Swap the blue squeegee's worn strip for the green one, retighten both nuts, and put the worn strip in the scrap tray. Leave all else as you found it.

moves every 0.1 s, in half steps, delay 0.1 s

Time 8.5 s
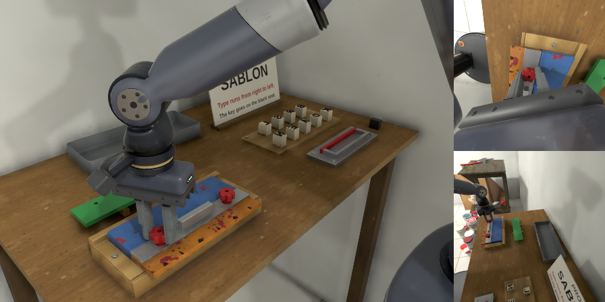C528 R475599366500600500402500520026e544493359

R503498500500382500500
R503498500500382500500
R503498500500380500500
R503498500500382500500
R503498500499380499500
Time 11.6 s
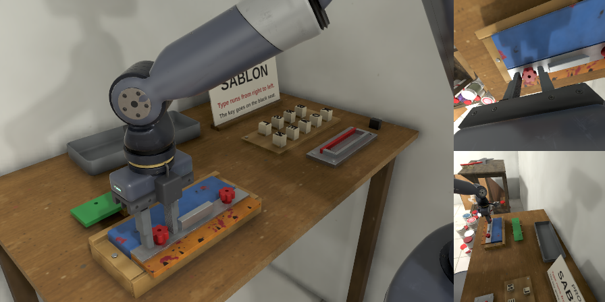C528 R475599366500600500577500563036e544493359

R503498500500620500500
R503498500500620500500
R503498500500620500500
R501500501500620500500
R503498500500620500500
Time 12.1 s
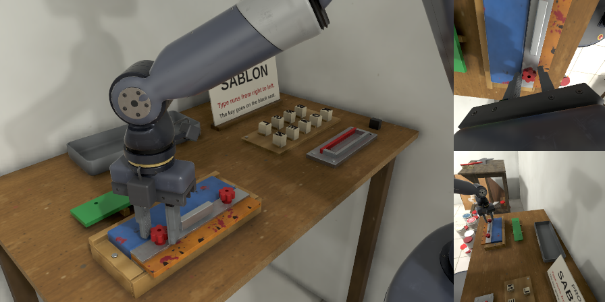C528 R475599366500600500591500459036e544493359

R503498500500620500500
R503498500500620500500
R501500501500620500500
R501498501500620500500
R503498500500620500500
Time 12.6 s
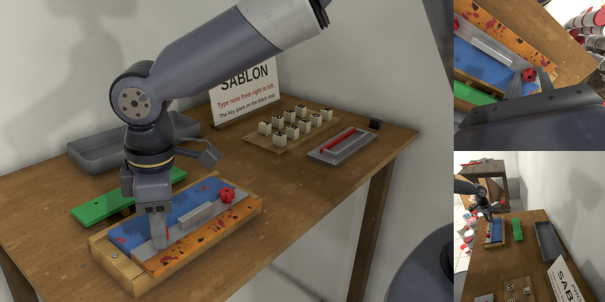C528 R475599366500600500503500400036e544493359

R501498499501620501500
R501498499501618501500
R503498500500618500500
R504500502500620500500
R501500501500620500500
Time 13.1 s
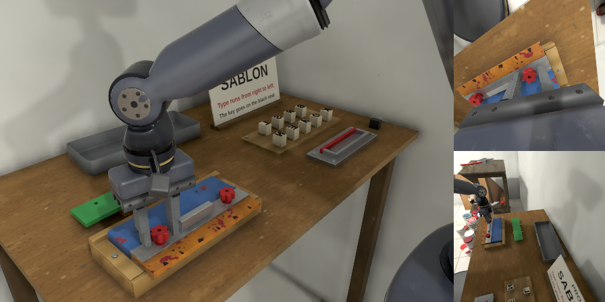C528 R475599366500600500412500453036e544493359

R501498501500620500500
R503498500501616501500
R503498500501602501500
R503498500499582501500
R501498501499550501500
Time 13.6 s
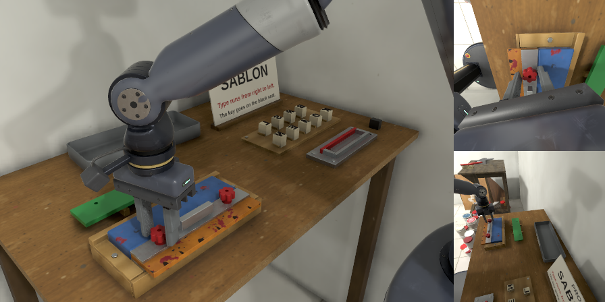C528 R475599366500600500416500554036e544493359

R503498500500524500483
R501498499500510500500
hold
hold
R503500500500490500500
